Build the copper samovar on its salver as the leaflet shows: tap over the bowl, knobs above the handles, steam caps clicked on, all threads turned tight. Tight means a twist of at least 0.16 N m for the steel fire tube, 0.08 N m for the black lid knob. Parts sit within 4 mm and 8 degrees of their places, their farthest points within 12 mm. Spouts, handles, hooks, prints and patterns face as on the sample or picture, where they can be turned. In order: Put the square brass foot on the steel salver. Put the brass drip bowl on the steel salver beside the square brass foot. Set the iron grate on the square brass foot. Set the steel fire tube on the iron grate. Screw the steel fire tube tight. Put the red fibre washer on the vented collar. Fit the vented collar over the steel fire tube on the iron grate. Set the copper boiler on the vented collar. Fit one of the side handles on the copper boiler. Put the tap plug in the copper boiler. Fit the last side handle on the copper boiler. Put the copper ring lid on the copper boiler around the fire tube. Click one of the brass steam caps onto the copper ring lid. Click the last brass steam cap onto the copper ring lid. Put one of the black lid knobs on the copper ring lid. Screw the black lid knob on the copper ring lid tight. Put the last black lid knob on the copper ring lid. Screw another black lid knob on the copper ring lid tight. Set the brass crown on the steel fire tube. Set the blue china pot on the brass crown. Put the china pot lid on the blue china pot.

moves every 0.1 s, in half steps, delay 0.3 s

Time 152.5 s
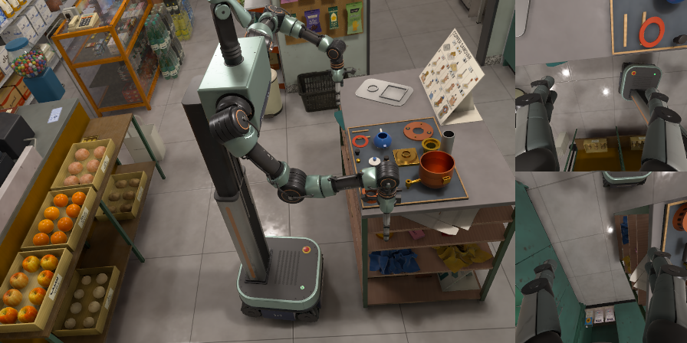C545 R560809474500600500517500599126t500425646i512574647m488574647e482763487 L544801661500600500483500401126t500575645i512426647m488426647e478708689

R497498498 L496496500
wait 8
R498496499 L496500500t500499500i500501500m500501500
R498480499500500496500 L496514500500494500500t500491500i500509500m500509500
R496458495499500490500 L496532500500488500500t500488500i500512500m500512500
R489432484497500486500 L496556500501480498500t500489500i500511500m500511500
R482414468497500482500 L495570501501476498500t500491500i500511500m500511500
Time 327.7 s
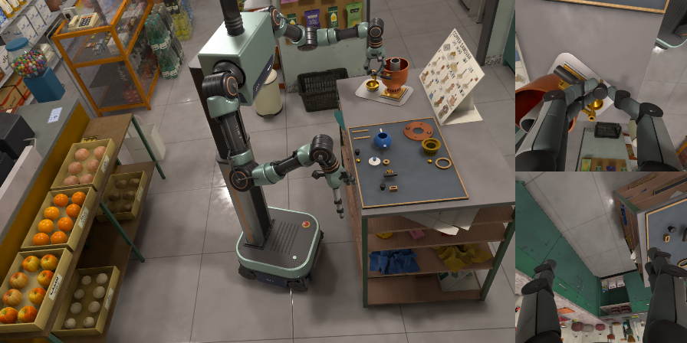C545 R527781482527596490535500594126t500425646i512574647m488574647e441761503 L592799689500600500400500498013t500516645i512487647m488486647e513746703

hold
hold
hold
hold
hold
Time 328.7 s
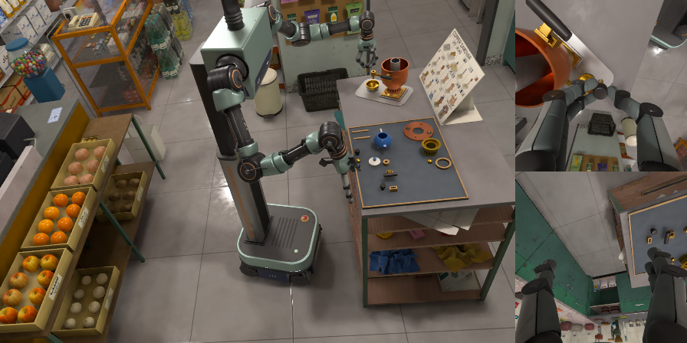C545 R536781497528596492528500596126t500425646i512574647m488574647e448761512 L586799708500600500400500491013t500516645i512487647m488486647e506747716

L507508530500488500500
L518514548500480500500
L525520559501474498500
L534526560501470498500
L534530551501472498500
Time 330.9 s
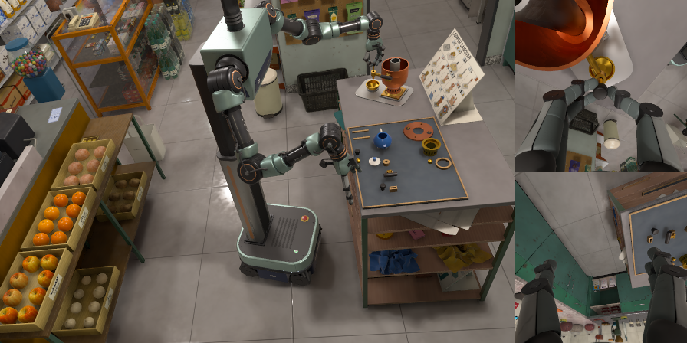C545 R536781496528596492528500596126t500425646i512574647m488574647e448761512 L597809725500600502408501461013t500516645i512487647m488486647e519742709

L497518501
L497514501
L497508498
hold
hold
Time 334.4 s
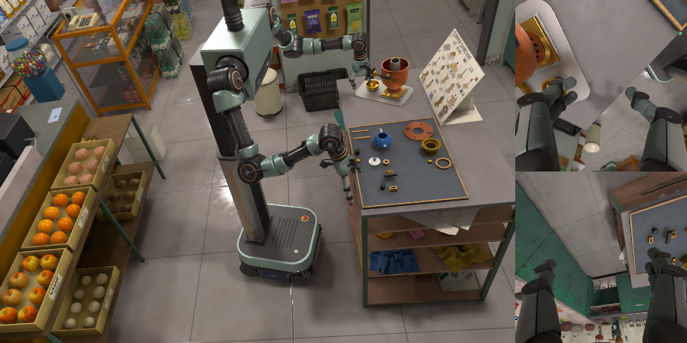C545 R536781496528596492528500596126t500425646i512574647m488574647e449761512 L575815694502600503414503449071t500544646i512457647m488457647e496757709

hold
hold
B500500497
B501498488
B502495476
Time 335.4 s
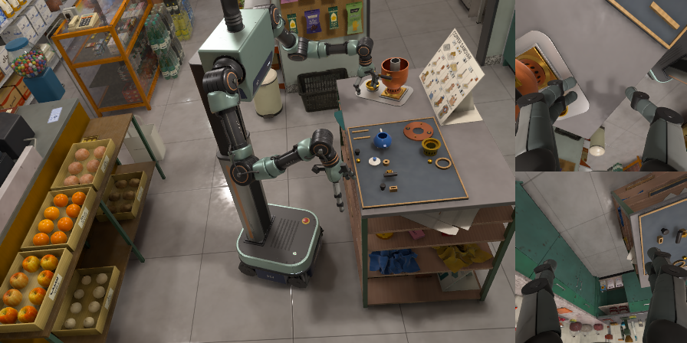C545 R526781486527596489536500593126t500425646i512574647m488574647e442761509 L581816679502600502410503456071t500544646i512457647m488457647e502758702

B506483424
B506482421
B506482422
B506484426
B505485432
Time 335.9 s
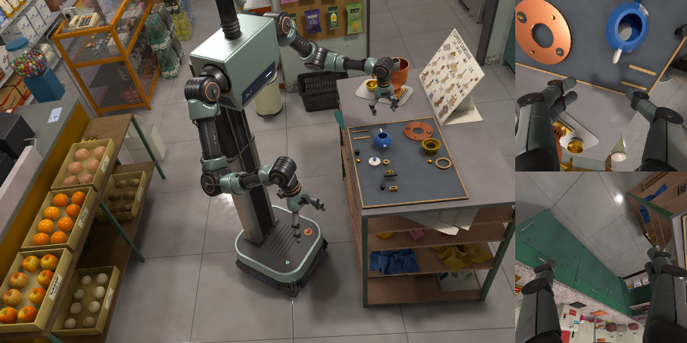C545 R489781457524596483559500581126t500425646i512574647m488574647e415760502 L592816629503600502402503481071t500544646i512457647m488457647e521758675

B505487440
B504488450
B503492463
B502494474
B501498487
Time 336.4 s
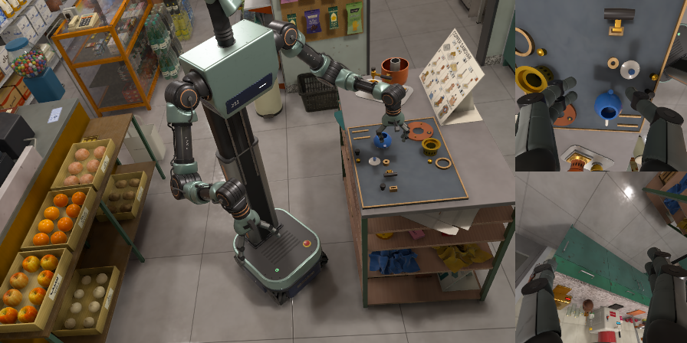C545 R448782440519596478577500564126t500425646i512574647m488574647e386760502 L590815581503600501400503506071t500544646i512457647m488457647e533758641

hold
hold
hold
hold
hold
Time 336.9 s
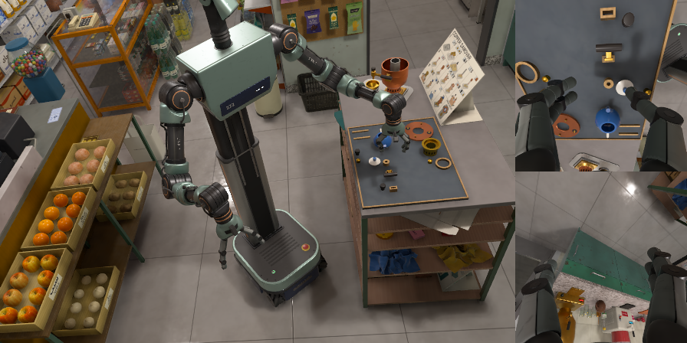C545 R436781438518596476581500559126t500425646i512574647m488574647e377760504 L588815570503600501401503512071t500544646i512457647m488457647e535758631

L490512485500498500500
L485528467499494502500
L479550450498490503500
L477562442498488503500
L478558452501490503500
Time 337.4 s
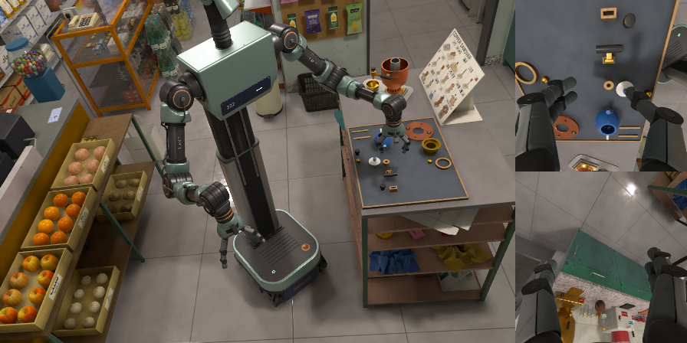C545 R437781438517596476581500559126t500425646i512574647m488574647e378761504 L587818568503600501401503511071t500544646i512457647m488457647e534759630

L485540467500494500500
L492522486
L497508498
hold
hold
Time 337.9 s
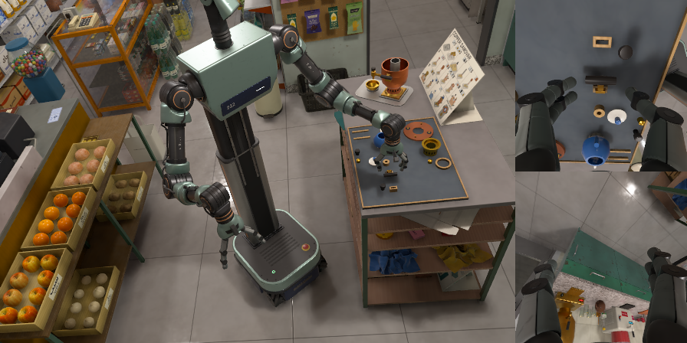C545 R437782438517596476581500559126t500425646i512574647m488574647e378761504 L583831556500600500400500503071t500544646i512457647m488457647e528764614

hold
hold
L497498501
hold
hold
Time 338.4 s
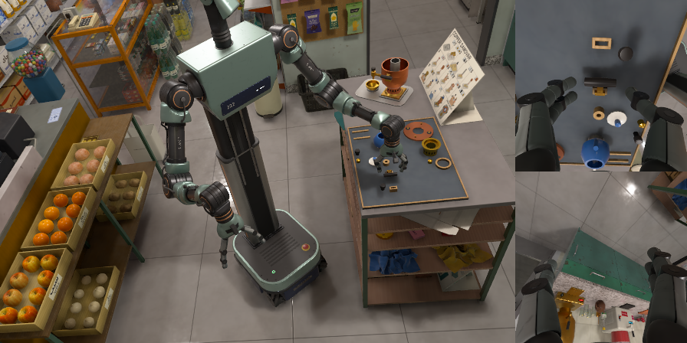C545 R437781438517596476581500559126t500425646i512574647m488574647e377761504 L583832556501600500400501503071t500544646i512457647m488457647e528764613

hold
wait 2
L501518503499498502500
L501536505501496503500
L501542505
L502534501
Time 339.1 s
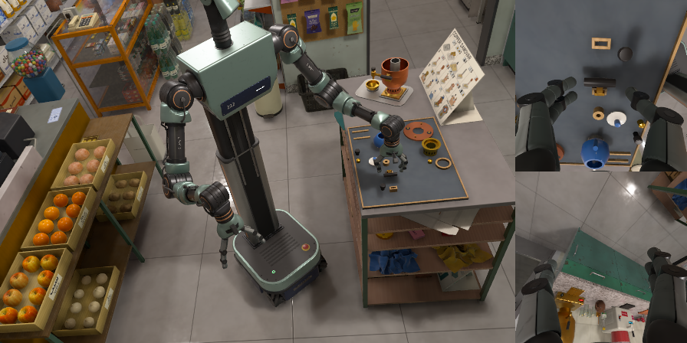C545 R437781438517596476581500559126t500425646i512574647m488574647e377761504 L583832556501600500400501503071t500544646i512457647m488457647e528764614

L499520502
hold
hold
hold
L499498502t500496500i500504500m500504500
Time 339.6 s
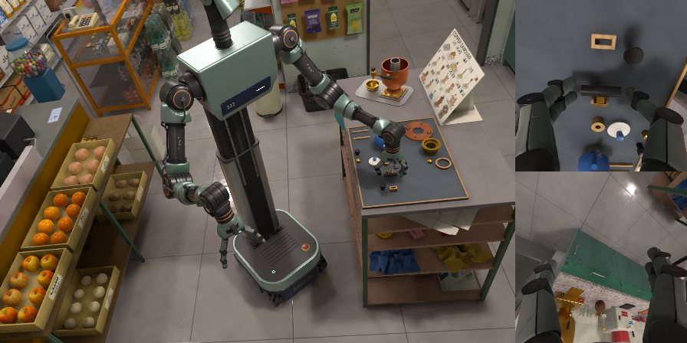C545 R437781438517596476581500559126t500425646i512574647m488574647e377761504 L583841556499600501400499502071t500544646i512457647m488457647e527764610

Lt500489500i500511500m500511500
Lt500497500i500502500m500503500
Lt500498500i500502500m500502500
Lt500499500i500501500m500501500
Lt500494499i500505499m500504500
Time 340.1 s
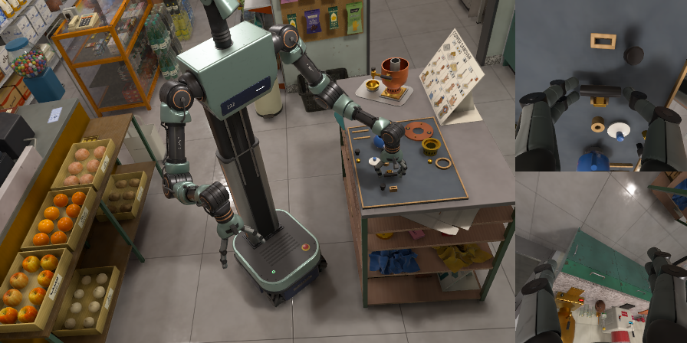C545 R437781438517596476581500559126t500425646i512574647m488574647e377761504 L583841557499600500400499502059t500539646i512462647m488462647e527764610

Lt500497500i500503500m500503500
Lt500498500
Lt500495499i500504499m500504499
Lt500491498i500507499m500506499
Li500507499m500507499
Lt500491498i500508499m500507499
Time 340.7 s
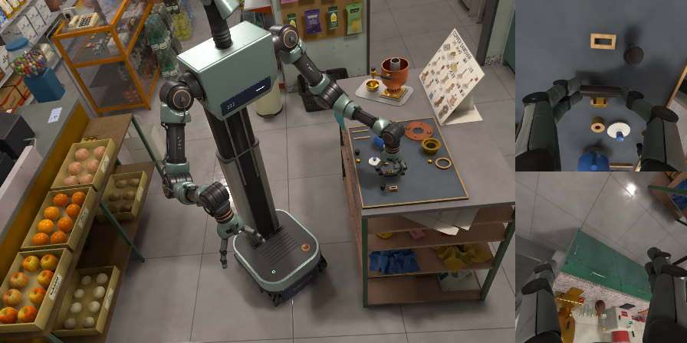C545 R437781438517596476581500559126t500425646i512574647m488574647e377761504 L583841557499600500400499502054t500536646i512464647m488465647e527764610

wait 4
L500498500
hold
hold
L499484502
L499472502
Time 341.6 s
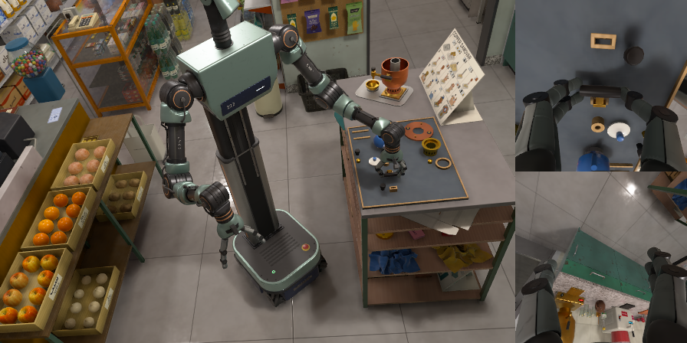C545 R437781438517596476581500559126t500425646i512574647m488574647e377761504 L583841557499600500400499502050t500534645i512466646m488467646e527764610

L499466502
L499464502
L501462503500498500500
L502460508500492500500
L512448526500478500500
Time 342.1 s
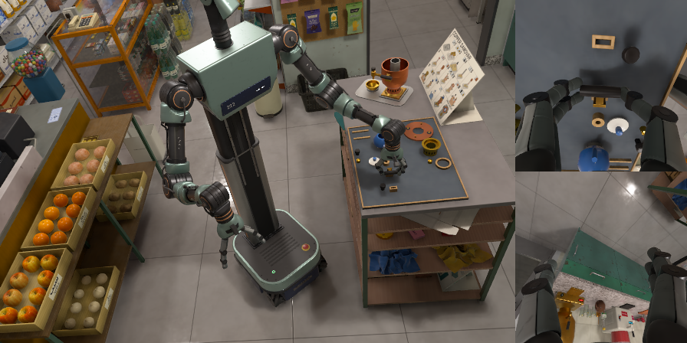C545 R437781438517596476581500559126t500425646i512574647m488574647e377761504 L583836556499600500400499502050t500534645i512466646m488467646e528764612

L525438548502462501500
L540438573501448503500
L552442592501440503500
L557450602501436503500
L559454606503434502500
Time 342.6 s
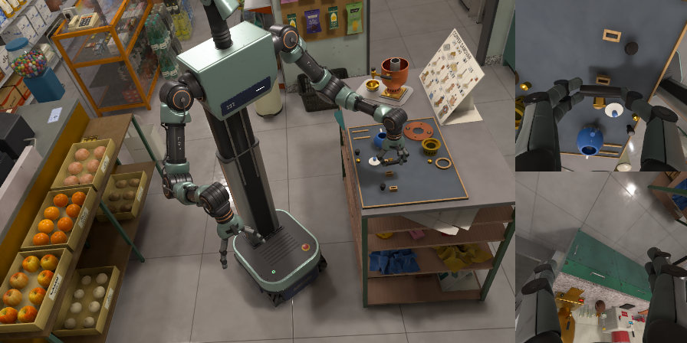C545 R437781438517596476581500559126t500425646i512574647m488574647e377761504 L586824561499600501401499486050t500534645i512466646m488467646e532762619

L558458605503436502500
L559458604503438502500
L561456605504438500500
L561458605503438499500
L561458605503438499500
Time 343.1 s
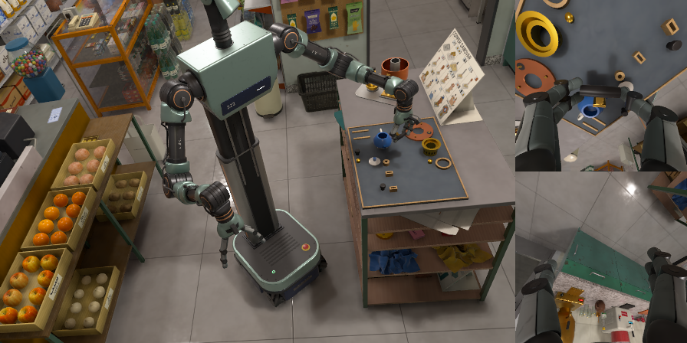C545 R437781438517596476581500559126t500425646i512574647m488574647e377761504 L600812587497600501424498435050t500534645i512466646m488467646e544746641

L561458605503438499500
L560458602504440498500
L562456603504438498500
L556458597504442498500
L551460589504446498500
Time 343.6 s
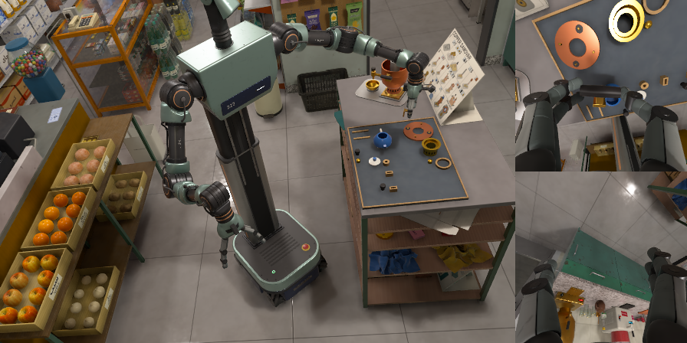C545 R437781438517596476581500559126t500425646i512574647m488574647e377761504 L617801615495600502471500404050t500534645i512466646m488467646e552726654

L538468572504458498500
L522478548502474497500
L508488526501486498500
L501492510
hold
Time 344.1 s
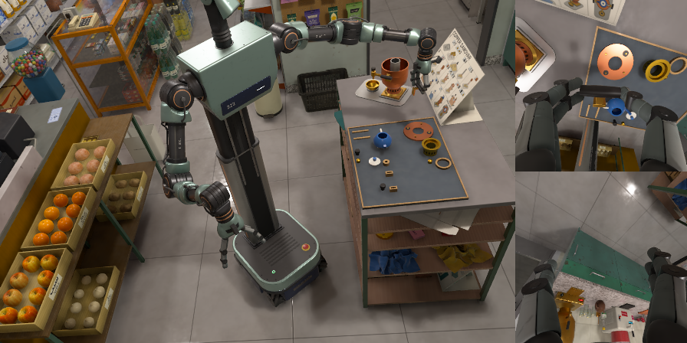C545 R437781438517596476581500559126t500425646i512574647m488574647e378761504 L631791639496600502521503402050t500534645i512466646m488467646e556719652

hold
L496498500
hold
L493498500
hold
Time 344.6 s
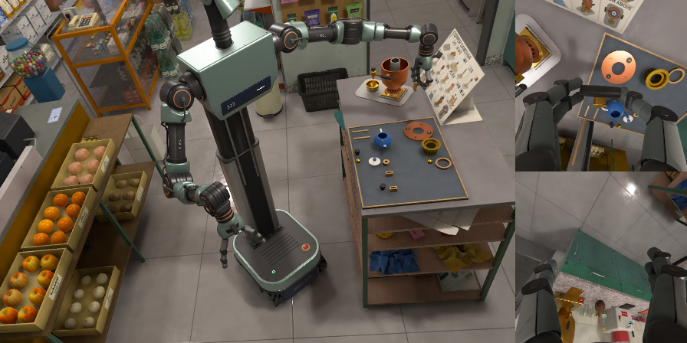C545 R437781438517596476581500559126t500425646i512574647m488574647e378761504 L633790642496600502527503404050t500534645i512466646m488467646e557718651

hold
hold
L496496500 B500504505
B501516518
B502532535
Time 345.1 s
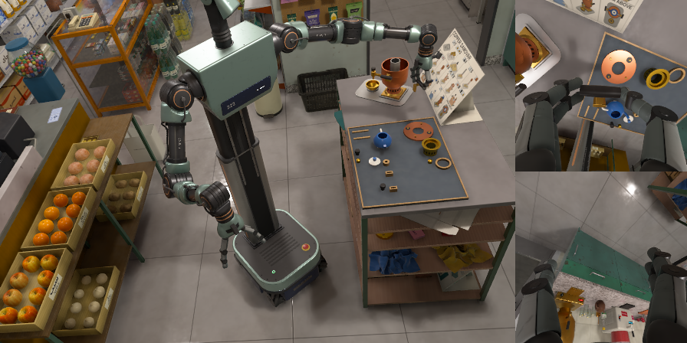C545 R437781438517596476581500559126t500425646i512574647m488574647e378761504 L632790642496600502527503404050t500534645i512466646m488467646e557718652

B502545550
B502555561
B502557563
B502550556
B502539546
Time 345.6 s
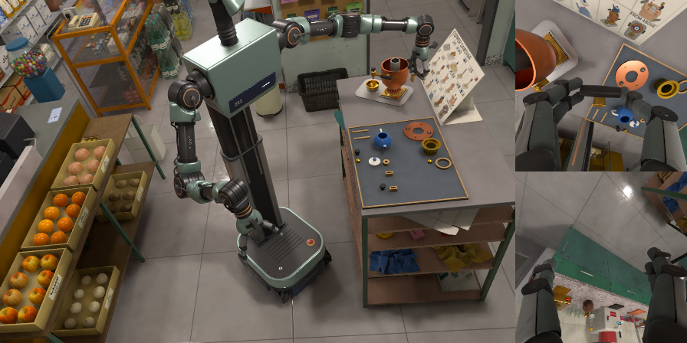C545 R458782444520596479575499566126t500425646i512574647m488574647e395761506 L635788665497600503536504407050t500534645i512466646m488467646e560718669

B501523528
hold
hold
hold
hold
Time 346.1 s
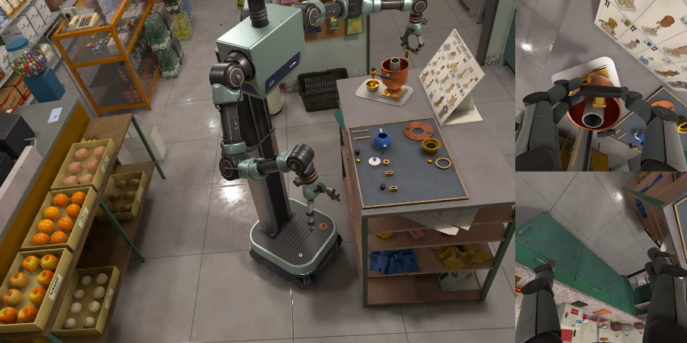C545 R508780470522596481562501578126t500425646i512574647m488574647e430760514 L641792718495600500552502415050t500534645i512466646m488467646e563717706

hold
hold
hold
hold
hold
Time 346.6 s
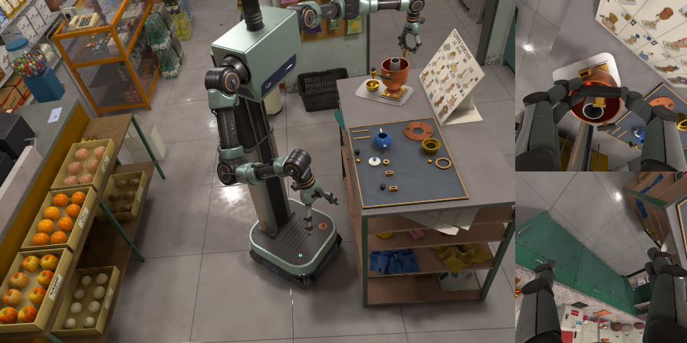C545 R505782466523596482562499578126t500425646i512574647m488574647e431761514 L638790715496600501552503415050t500534645i512466646m488467646e563718705

hold
L494500506501494498500
L496508521501486498500
L493514538500474496500
L489518545500466496500
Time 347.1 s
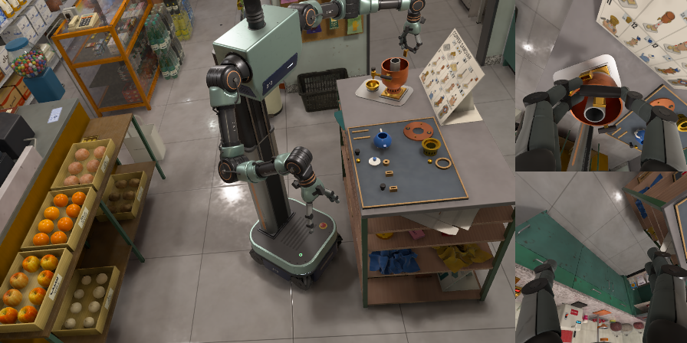C545 R506781467523596482562500578126t500425646i512574647m488574647e431760514 L639790716496600501552503415050t500534645i512466646m488467646e563718706

L484522542501462494500
L481526528500464493500
L482522517501472494500
L485516510500482496500
L491508504501490498500
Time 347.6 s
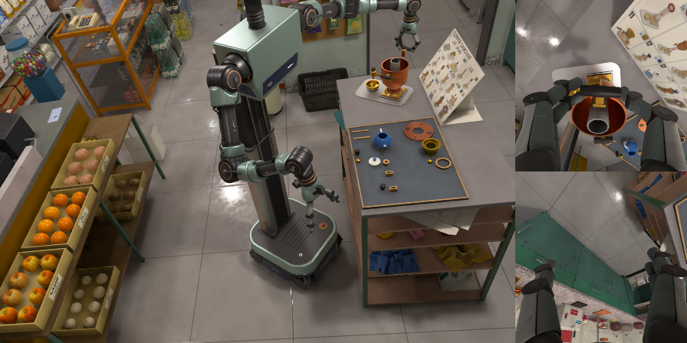C545 R506781468523596482562500579126t500425646i512574647m488574647e431761515 L637795725499600501571502430050t500534645i512466646m488467646e562718707

L495502501501496498500
hold
L496496500
hold
hold
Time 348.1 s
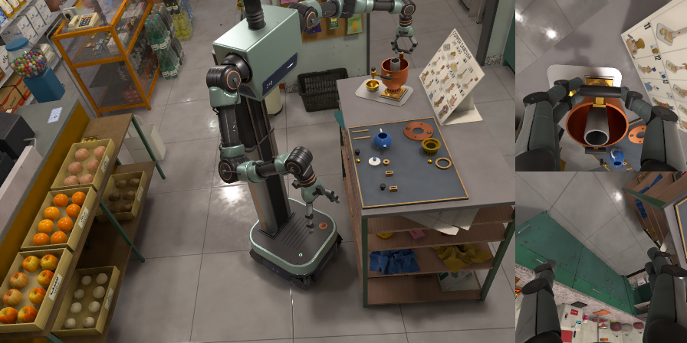C545 R506781467523596482562500578126t500425646i512574647m488574647e431761515 L635799727502600502581499441050t500534645i512466646m488467646e559717710

hold
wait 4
L500498504497500501500
L499500506495498504500
L499506502
L498510499499500502500
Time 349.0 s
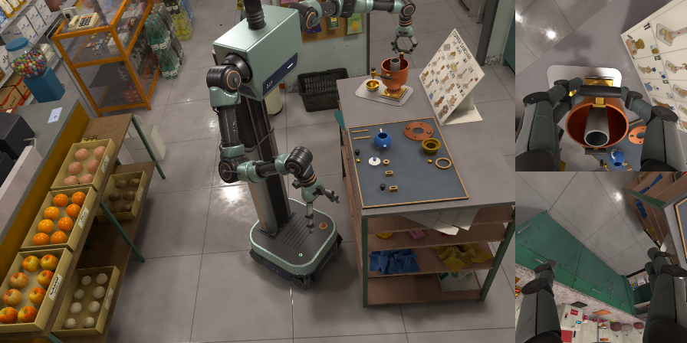C545 R506781467523596482562500579126t500425646i512574647m488574647e431761515 L635799728502600502581499441050t500534645i512466646m488467646e559716710

L496510500
L496508500
L496502500
hold
hold
